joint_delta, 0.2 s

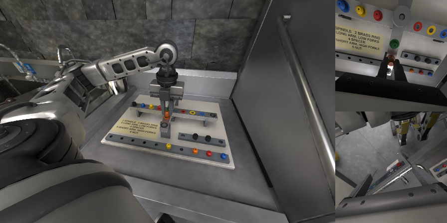R joints 154 75 -100 131 -41 116 -114, 211 -280 296, 0 0 -100, 0 100 0, 110. L joints 85 67 -70 119 -84 104 80, 370 280 141, 0 0 -100, 47 -88 0, 17. Torso joints 299. Base. Head 40 38. Camera 106 55 414, 60 51 -62, 64 -77 0

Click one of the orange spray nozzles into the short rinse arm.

R499499499499499499499500 L485503494503486485497483 B500500500 E499500
